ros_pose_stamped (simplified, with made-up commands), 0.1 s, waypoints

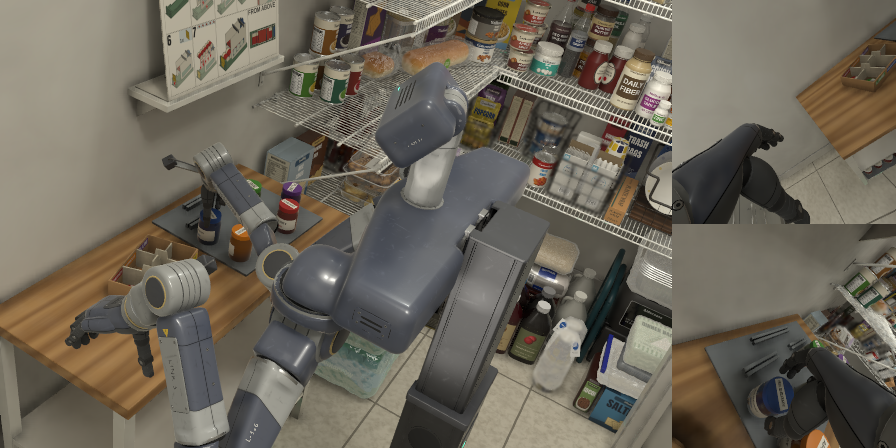R 591 -235 89, 0 0 -100, 42 -91 0, 63, tips 15 7 124, 24 85 126, 7 86 125, -10 41 66, -21 39 60. L 331 343 241, 0 0 -100, -100 0 0, 96, tips 15 12 123, 21 -106 124, 4 -106 125, -13 -107 122, -28 -104 102. Base. Camera -226 932 1070, 32 -77 -56, -85 -49 18
right_pose: {position: {x: 0.5912, y: -0.2347, z: 0.0888}, orientation: {x: -0.976, y: -0.216, z: 0.000, w: 0.001}}
right_gripper: {position: 0.0634}
right_thumb: {thumb_x: 0.0151, thumb_y: 0.0073, thumb_z: 0.1245}
right_index: {index_x: 0.0239, index_y: 0.0853, index_z: 0.1255}
right_middle: {middle_x: 0.0067, middle_y: 0.0861, middle_z: 0.1251}
right_ring: {ring_x: -0.0099, ring_y: 0.0405, ring_z: 0.0656}
right_little: {little_x: -0.0215, little_y: 0.0392, little_z: 0.0595}
left_pose: {position: {x: 0.3309, y: 0.3433, z: 0.2410}, orientation: {x: 0.707, y: -0.707, z: 0.000, w: 0.002}}
left_gripper: {position: 0.0960}
left_thumb: {thumb_x: 0.0151, thumb_y: 0.0120, thumb_z: 0.1231}
left_index: {index_x: 0.0211, index_y: -0.1057, index_z: 0.1242}
left_middle: {middle_x: 0.0040, middle_y: -0.1062, middle_z: 0.1253}
left_ring: {ring_x: -0.0125, ring_y: -0.1069, ring_z: 0.1215}
left_little: {little_x: -0.0281, little_y: -0.1044, little_z: 0.1022}
base: {forward: 0.0000, left: 0.0000, turn_left: 0.000}

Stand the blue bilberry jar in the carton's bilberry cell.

right_pose: {position: {x: 0.5914, y: -0.2342, z: 0.0882}, orientation: {x: -0.976, y: -0.216, z: -0.004, w: 0.001}}
right_gripper: {position: 0.0641}
right_thumb: {thumb_x: 0.0146, thumb_y: 0.0073, thumb_z: 0.1243}
right_index: {index_x: 0.0239, index_y: 0.0855, index_z: 0.1255}
right_ring: {ring_x: -0.0099, ring_y: 0.0405, ring_z: 0.0658}
right_little: {little_x: -0.0213, little_y: 0.0392, little_z: 0.0601}
left_pose: {position: {x: 0.3312, y: 0.3429, z: 0.2405}, orientation: {x: 0.707, y: -0.707, z: 0.000, w: 0.001}}
base: {forward: 0.0000, left: -0.0004, turn_left: 0.000}
